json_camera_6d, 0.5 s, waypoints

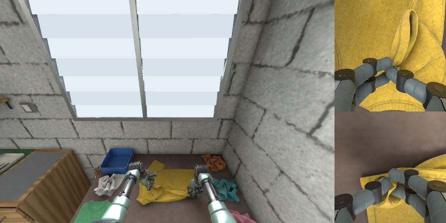R 177 546 747, -8 87 48, -100 -8 -4, 0, tips 0 -6 142, 12 6 144, -12 7 144. L -109 504 777, 30 76 58, 2 60 -80, 0, tips 0 3 141, 12 -6 145, -12 -7 145. Base. Head 0 28. Camera 880, 0 -88 -47
{"right": {"position": [0.177, 0.546, 0.747], "rotation": [-0.004, 0.479, -0.878, -0.996, -0.076, -0.038], "gripper": 0.000, "thumb": [0.000, -0.006, 0.142], "index": [0.012, 0.006, 0.144], "middle": [-0.012, 0.007, 0.144]}, "left": {"position": [-0.109, 0.504, 0.777], "rotation": [0.955, -0.248, -0.161, 0.020, 0.597, -0.802], "gripper": 0.000, "thumb": [0.000, 0.003, 0.141], "index": [0.012, -0.006, 0.145], "middle": [-0.012, -0.007, 0.145]}, "base": [0.000, 0.000, 0.000], "head": [0.001, 0.487]}

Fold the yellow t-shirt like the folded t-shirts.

{"right": {"position": [0.178, 0.552, 0.763], "rotation": [-0.003, 0.498, -0.867, -0.997, -0.064, -0.033], "gripper": 0.000, "thumb": [0.000, 0.017, 0.127], "index": [0.012, -0.011, 0.135], "middle": [-0.012, -0.012, 0.135]}, "left": {"position": [-0.108, 0.522, 0.814], "rotation": [0.965, -0.217, -0.146, 0.025, 0.632, -0.775], "gripper": 0.000, "thumb": [0.000, -0.018, 0.128], "index": [0.012, 0.014, 0.134], "middle": [-0.012, 0.013, 0.134]}, "base": [0.000, 0.000, 0.000], "head": [0.001, 0.490]}
